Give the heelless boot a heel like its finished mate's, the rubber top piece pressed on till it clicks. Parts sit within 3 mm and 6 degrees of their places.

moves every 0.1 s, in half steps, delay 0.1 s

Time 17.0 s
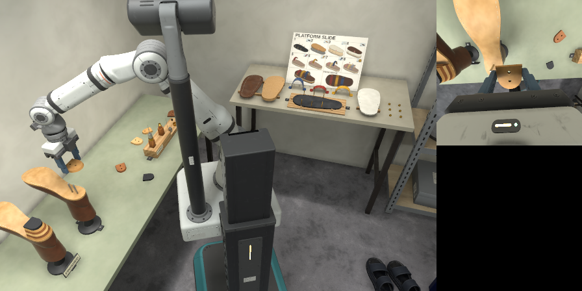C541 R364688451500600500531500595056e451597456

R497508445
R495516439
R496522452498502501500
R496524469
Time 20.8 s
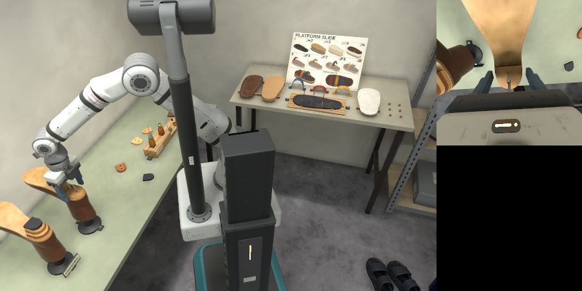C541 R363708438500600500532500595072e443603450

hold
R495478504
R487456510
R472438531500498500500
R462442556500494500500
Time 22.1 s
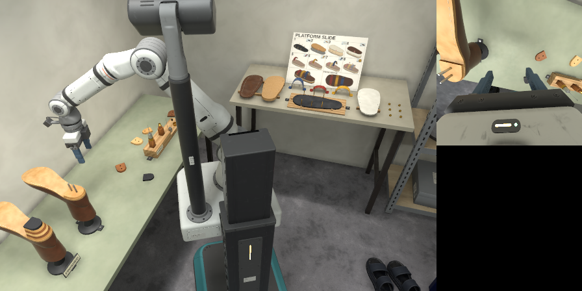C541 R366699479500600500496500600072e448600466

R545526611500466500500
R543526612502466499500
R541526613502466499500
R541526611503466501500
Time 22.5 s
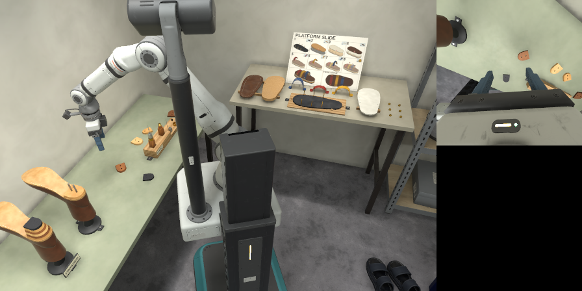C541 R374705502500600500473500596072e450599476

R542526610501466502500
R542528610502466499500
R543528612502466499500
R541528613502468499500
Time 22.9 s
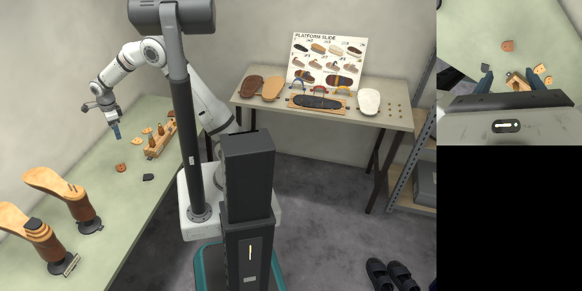C541 R382710524500600500451500587072e452601486

R542528610500468500500
R542528610502466499500
R542530610503466501500
R544530609503466501500
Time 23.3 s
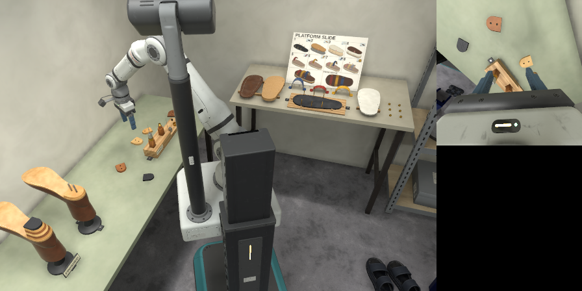C541 R391716546500600500432500574072e452605498

R546532609500468500500
R546534609500468500500
R545536607502468499500
R545536607502468499500
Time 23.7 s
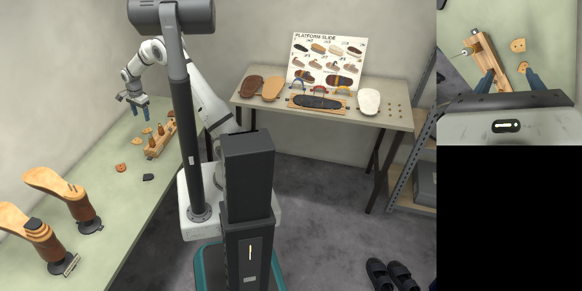C541 R400723568500600499417500556072e454612511

R545538605502468499500
R545542605500468500500
R546548602503468501500
R545552600503468501500
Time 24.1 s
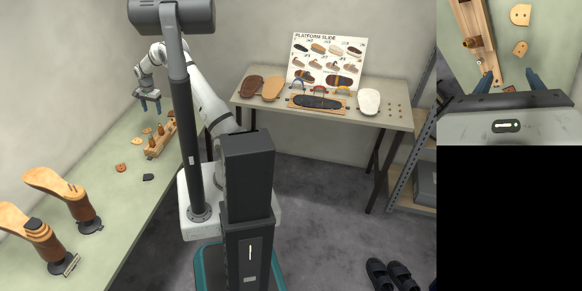C541 R408731589500600499407501537072e455623524

R545556596502470499500
R545560594500470500500
R542564589500472500500
R539564579503476501500
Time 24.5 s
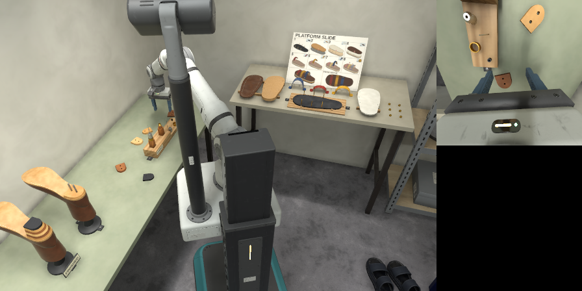C541 R417742609500600499401500516072e458638537

R528554560503482501500
R518542538502488499500
R508526520
R503518507500498500500
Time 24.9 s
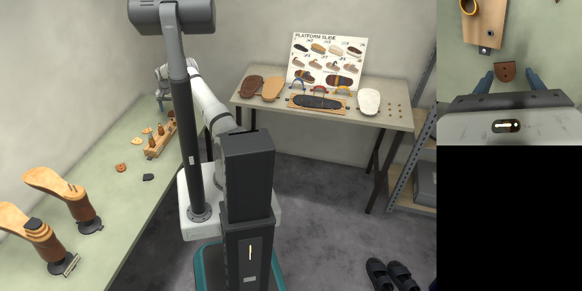C541 R423753620500600500400500504072e461653545

R501508502
hold
hold
hold
R500498500
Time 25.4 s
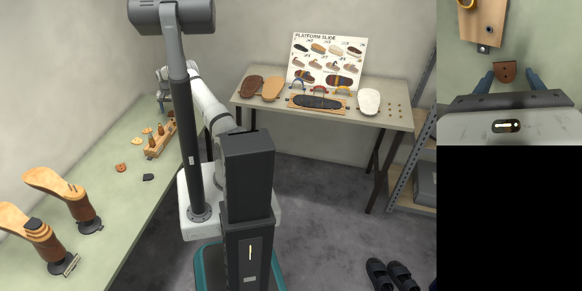C541 R423754620500600499400500504072e461656546

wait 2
R511498495
R520496492
R517494493
R507496497
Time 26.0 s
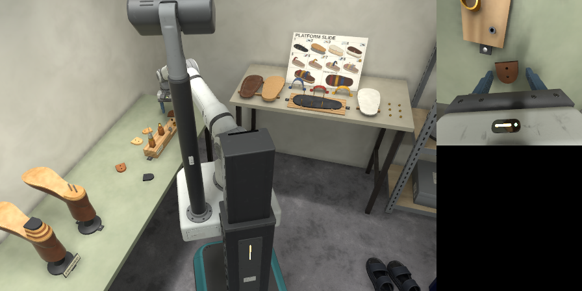C541 R425754620500600499400500504072e462653545

R500500500502500499500
hold
hold
hold
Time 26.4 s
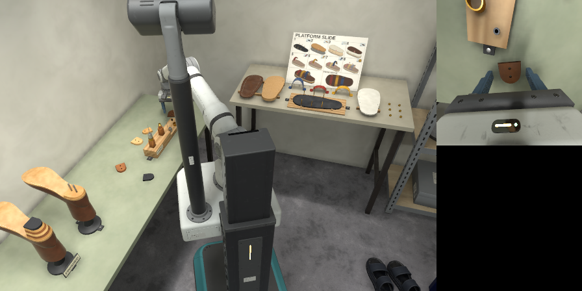C541 R425754619500600500400500504072e462652545

R500510500500500500494
R500520500
R500522500
R500514500
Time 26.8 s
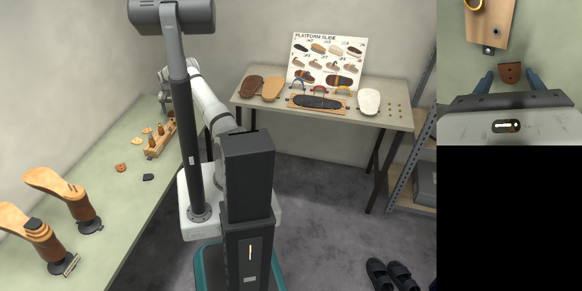C541 R425756619500600500400500504070e462653546

R499506498
hold
R500502500
R502500499498500501475
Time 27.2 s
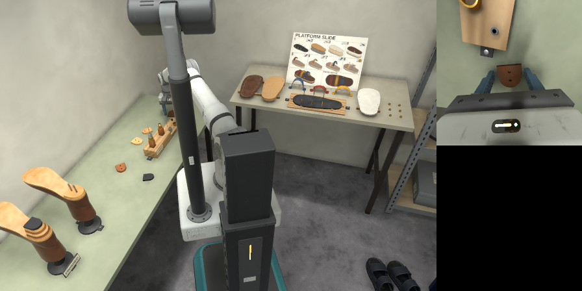C541 R425758619500600500400500504066e461655546

hold
hold
R500500500
hold
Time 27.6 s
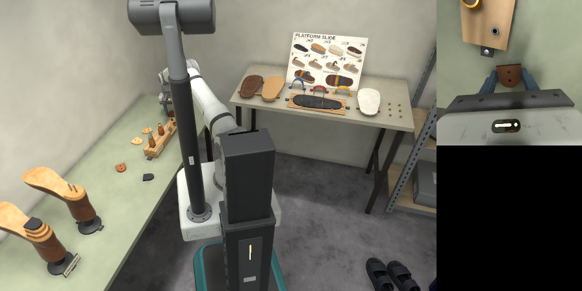C541 R425758619500600500400500504053e462655546

hold
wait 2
R494480496502502499500
R485458489502504499500
R467432472500510500500
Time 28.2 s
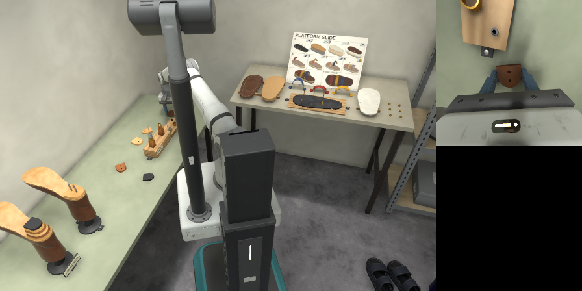C541 R425756619500600500400500505052e462654546

R456424455498516501500
R447422439500522500500
R448430426500526500500
R451440412500528500500
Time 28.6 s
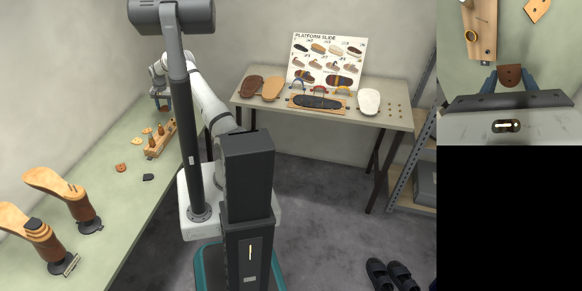C541 R416741610500600501401500517052e459642539

R456450403498530501500
R462458397498530501500
R466464395498532501500
R467468392498532501500
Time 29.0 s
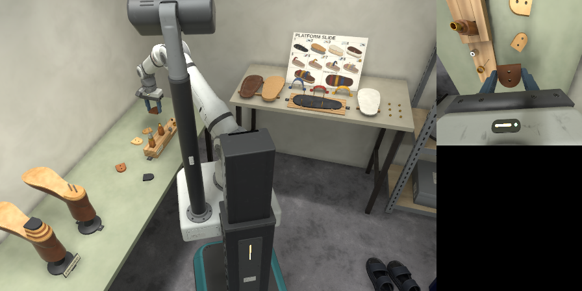C541 R408732590500600500407500537052e456627527

R467468392499532498500
R467468392499530498500
R467470392498530501500
R467470392498530501500
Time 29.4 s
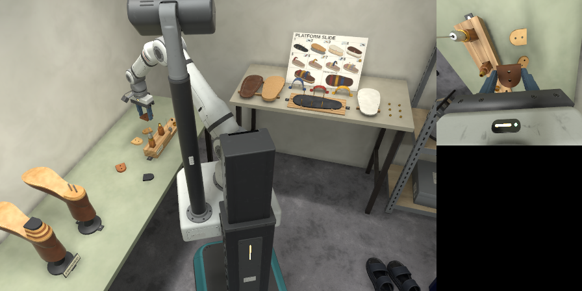C541 R401725569500600501417500556052e454615514

R467470392498532501500
R465468393500530500500
R465468393498530501500
R467468392498530501500
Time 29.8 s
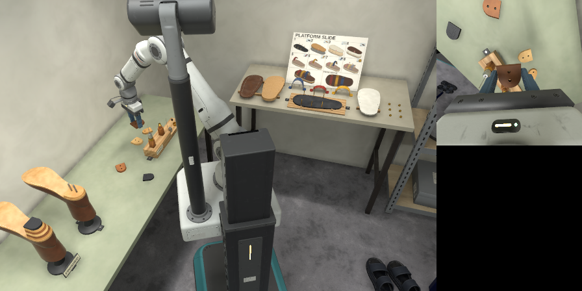C541 R395719547500600501431499573052e454606502

R467470392497532499500
R467470392499532498500
R467472392498532501500
R469470392498530501500
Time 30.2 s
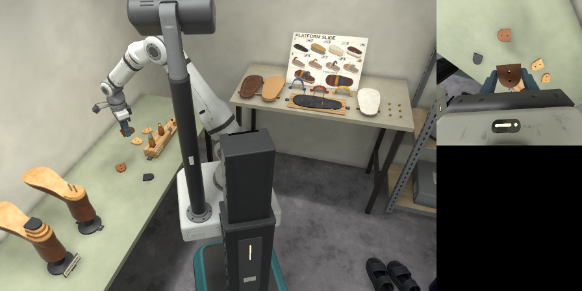C541 R388713526500600501449500586052e454601490

R469470392498530501500
R467472392500532500500
R467472392500532500500
R469472392498532501500
